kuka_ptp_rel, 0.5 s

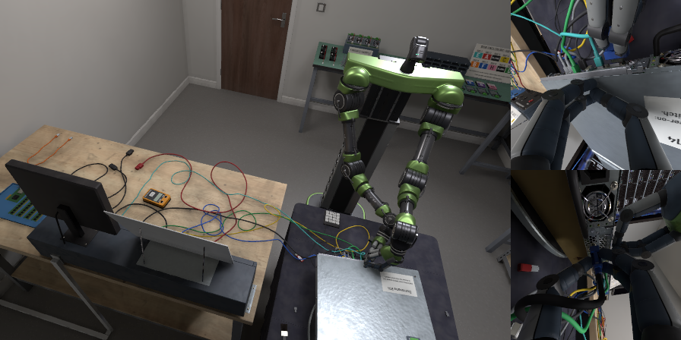R joints -37 27 62 -50 -67 75, 725 11 906, 90 -43 6, -7 -1 100, 7, tips 0 -11 144, 12 13 147, -12 13 146. L joints -15 57 43 -10 -85 -91, 783 -13 953, 7 -54 -84, 37 80 -48, 0, tips 0 0 141, 12 -7 146, -12 -3 146. Torso joints 580. Base. Camera 1521 -439 2107, -70 -11 -70, -24 97 8

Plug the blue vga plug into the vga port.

R: PTP_REL {A1 -0.06, A2 1.04, A3 0.11, A4 2.32, A5 -2.83, A6 -1.39}
R: GRIP(0.0)
L: PTP_REL {A1 0.00, A2 0.22, A3 -0.80, A4 -0.01, A5 0.55, A6 0.09}
L: SET_thumb({thumb_x 0.0, thumb_y -7.4, thumb_z -3.7})
L: SET_index({index_x 0.0, index_y 7.1, index_z -2.5})
L: SET_middle({middle_x 0.0, middle_y 6.2, middle_z -2.8})
